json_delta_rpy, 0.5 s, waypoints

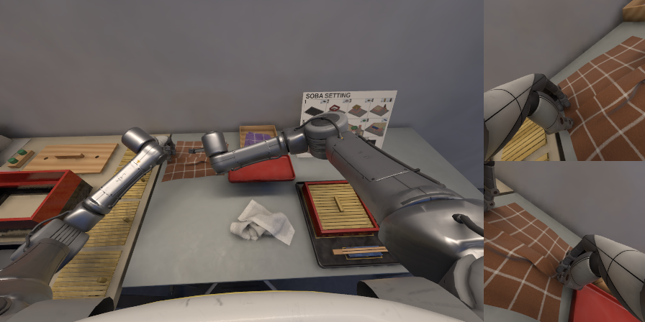R 656 83 853, 2 2 -100, 100 -5 2, 0, tips 17 43 134, 25 56 136, 6 55 135, -11 51 131. L 679 308 854, 1 0 -100, -100 4 -1, 23, tips 15 -31 135, 25 -70 136, 6 -70 135, -11 -70 132. Base. Head -3 50. Camera 133 -2 1453, 64 -3 -77, -5 -100 0

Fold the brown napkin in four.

{"right": {"thumb": {"thumb_x": 1.0, "thumb_y": 12.9, "thumb_z": -4.0}, "index": {"index_x": -2.3, "index_y": -8.8, "index_z": -3.0}, "middle": {"middle_x": 0.2, "middle_y": -3.3, "middle_z": -1.3}, "ring": {"ring_x": 0.0, "ring_y": -0.1, "ring_z": 0.0}}, "left": {"position": {"x": 0.1, "y": -1.8, "z": -15.2}, "rotation": {"roll": 0.1, "pitch": -0.4, "yaw": 1.3}, "thumb": {"thumb_x": -0.1, "thumb_y": 0.2, "thumb_z": -0.8}, "index": {"index_x": -0.7, "index_y": -0.7, "index_z": 0.3}, "middle": {"middle_x": 0.0, "middle_y": -0.2, "middle_z": 0.1}, "ring": {"ring_x": 0.0, "ring_y": 0.1, "ring_z": 0.0}}, "base": {"forward": 0.2, "left": -0.1, "turn_left": 0.0}, "head": {"pan": 0.1, "tilt": 0.0}}
